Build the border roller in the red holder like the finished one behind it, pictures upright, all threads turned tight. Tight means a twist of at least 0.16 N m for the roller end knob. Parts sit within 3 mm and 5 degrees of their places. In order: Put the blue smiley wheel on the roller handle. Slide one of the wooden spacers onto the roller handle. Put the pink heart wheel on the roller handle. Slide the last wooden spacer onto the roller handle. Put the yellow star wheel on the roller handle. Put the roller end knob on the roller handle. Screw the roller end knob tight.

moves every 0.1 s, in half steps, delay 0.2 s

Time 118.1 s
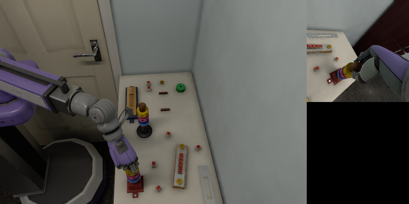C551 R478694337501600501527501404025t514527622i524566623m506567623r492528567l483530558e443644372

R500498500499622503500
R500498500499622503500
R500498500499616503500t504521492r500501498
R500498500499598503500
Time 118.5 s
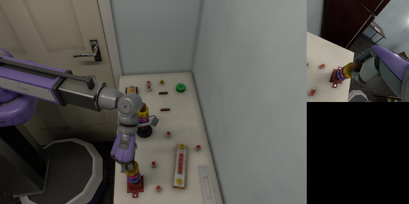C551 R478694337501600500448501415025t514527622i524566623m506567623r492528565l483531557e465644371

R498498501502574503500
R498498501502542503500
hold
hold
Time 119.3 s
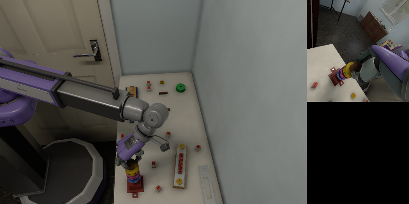C551 R478694337499600500411499454025t515527621i524566623m506567623r492529564l483531557e478645363

R498498501502432499500m500501500r500500499
R498498501499404498500t499500500i500501500r500501500
R497498499499388498500t500499500m500501500
R497498499499380498500t500495500i500505500m500505500
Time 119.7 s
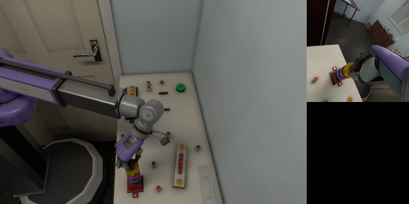C551 R478694337500600501439500421029t515525622i524569623m506569623r493528565l483531557e469644370

R497498499499378498500t500495500i500506500m500505500r500500504l499501504
R498498501499378498500t500497500i500504500r499499506l499500508
R498498501499378498500r499501509l499500510
R497498499501378497500r499502508l500500506
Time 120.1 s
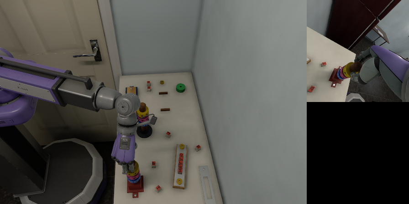C551 R478694337499600501507501400038t515521622i524574623m506573623r493529567l483532559e447645373

R497496499501378497500
R499496498499380496500l500501502
R499496498499380496500r500501502l500501504
R501498497501378497500
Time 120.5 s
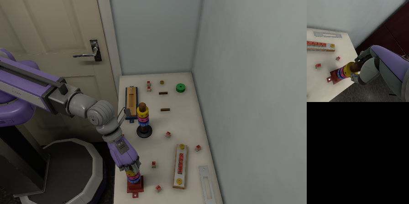C551 R478694338498600500585502447039t515520622i524574623m506574623r491530576l482532567e432645362

R501498497503378498500
R501496497503378498500
R499496498503382498500
R499496498503400498500
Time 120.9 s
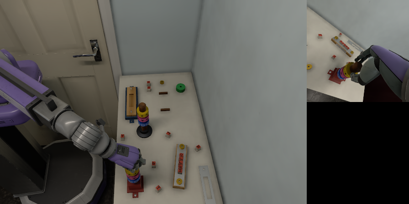C551 R478694337499600499599501516039t515520622i524574623m506574623r491531578l482532570e433644342

R500498500503426501500
R500498500503458501500
hold
hold
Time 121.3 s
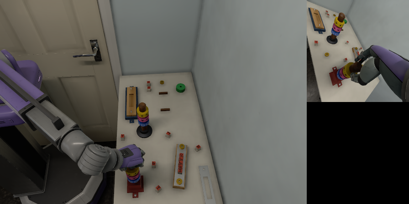C551 R478694337500600500569500572039t515520622i524574623m506574623r491531578l482532570e442644331

hold
R498500501500504500500t500503500i500494500m500496500
R498500501500506500500t500507500i500492500m500493500
R498498501500506500500t500510500i500492500m500490500
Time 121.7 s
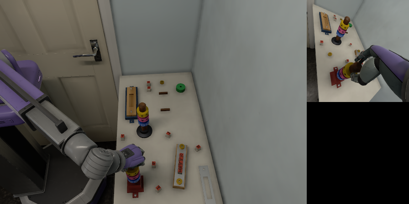C551 R478694337500600500569500573039t515521622i524574623m506574623r491531578l482532570e442645330

R500498500500508500500t500509500i500493499m500495500
R500498500500510500500t500502499i499496499m500498499
R498500501500514500500t501510496i499492498m500495497r500499497l501500498
R498500501500538500500t502519493i498489498m499491496r500499496l501499496
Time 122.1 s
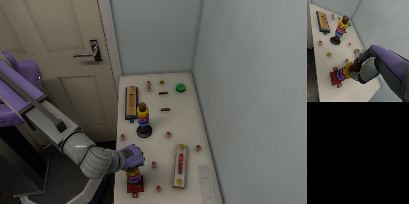C551 R478694337500600500573500568027t515525623i524566623m506568624r491531578l482532570e441644331

R498498501500566500500t503519494i498491498r500499496l502499496
R498498501498592501500t503516496m500493498r500499496l502499496
R498498501498610501500t504517495i498491498m500492498r500499496l501500496
R498498501497618499500t504519494i499489498m500491497r500499496l501499496
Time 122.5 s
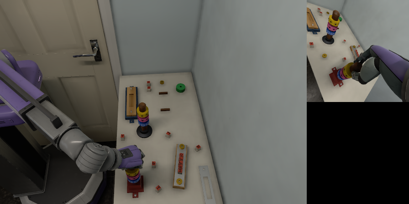C551 R478694337499600501591500542025t514526622i524565623m506567622r492530575l483531566e434645340

R498498501499620498500t504520493i499489497m500490496r500499496l501499496
R498498501497620499500i498488497r500499496l501500496
R500498500497622499500r500499496l500500497
R501498502497620499500r500499496
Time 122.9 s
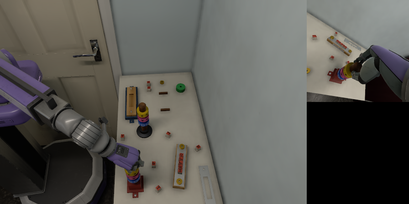C551 R478694337499600502589502455025t515526622i524565623m507567622r492529570l484530560e431645359

R501498502497620499500m499491497r500500496l500500498
R500498500497622502500
R500498500497622502500
R500498500498620501500r500500497
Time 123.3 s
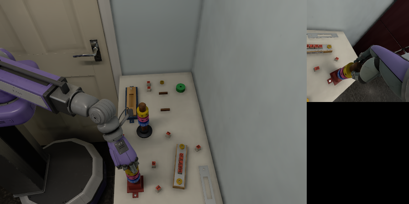C551 R478694337501600501537501407025t515526622i524565623m506566622r492528566l483530557e444645372

R500498500498622501500
R500498500499622503500
R500498500501618504500
R498496501502598503500
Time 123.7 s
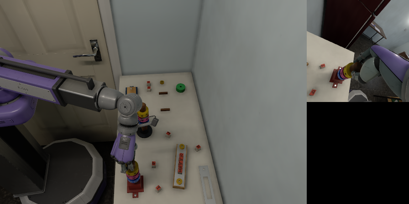C551 R478694337502600500456500410025t515526622i524565623m506567622r492528565l483531556e465645371

R498496501501572502500
R498496501501540502500
Rt503514496i499492498m500494498r500501498
hold
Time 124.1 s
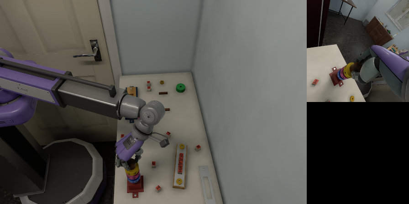C551 R478694337500600499412500453025t515526622i524565623m506567623r492528565l483531556e477645363

hold
hold
hold
R497496499
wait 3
